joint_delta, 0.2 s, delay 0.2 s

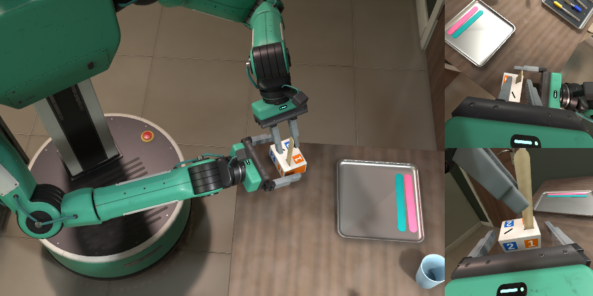R joints 41 -10 -73 74 -116 23 -29, 477 387 38, 11 96 -25, 99 -11 0, 110. L joints 1 49 6 133 -132 92 22, 487 384 113, 52 -7 -85, -12 -99 0, 30. Torso joints 585. Camera 1000 -42 1231, -45 23 -86, 50 87 -3

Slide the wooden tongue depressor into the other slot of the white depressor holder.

R533493454472528458517447 L498486473469472469484500
